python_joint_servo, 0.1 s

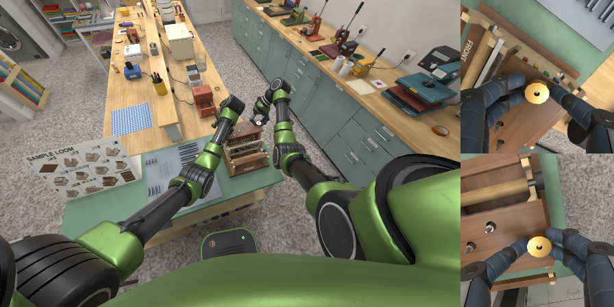R joints 12 42 63 42 -110 90, 687 -281 221, 0 0 -100, 1 -100 0, 19, tips 0 -18 145, 12 18 146, -12 18 146. L joints -33 42 63 -37 -90 -114, 657 -74 221, -1 -1 -100, 79 61 -2, 28, tips 0 23 145, 12 -22 146, -12 -21 147. Torso joints 768. Base. Camera 103 -14 899, 51 -9 -85, -17 -99 0
right.servo_j([0.211, 0.728, 1.103, 0.726, -1.912, 1.569])
right.gripper.move(0.019)
right.move_thumb(0.000, -0.018, 0.145)
right.move_index(0.012, 0.018, 0.146)
right.move_middle(-0.012, 0.018, 0.146)
left.servo_j([-0.572, 0.728, 1.103, -0.638, -1.567, -1.992])
left.gripper.move(0.028)
left.move_thumb(0.000, 0.023, 0.145)
left.move_index(0.012, -0.022, 0.146)
left.move_middle(-0.012, -0.021, 0.147)
torso.move(0.768)
base.move(0.000, 0.000, 0.000)

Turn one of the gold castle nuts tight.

right.servo_j([0.208, 0.616, 1.302, 0.666, -1.656, 2.014])
right.gripper.move(0.003)
right.move_thumb(0.000, -0.001, 0.137)
right.move_index(0.012, 0.004, 0.141)
right.move_middle(-0.012, 0.004, 0.141)
left.servo_j([-0.579, 0.850, 0.878, -0.709, -1.796, -1.542])
left.gripper.move(0.002)
left.move_thumb(0.000, -0.004, 0.132)
left.move_index(0.012, 0.002, 0.137)
left.move_middle(-0.012, 0.001, 0.138)
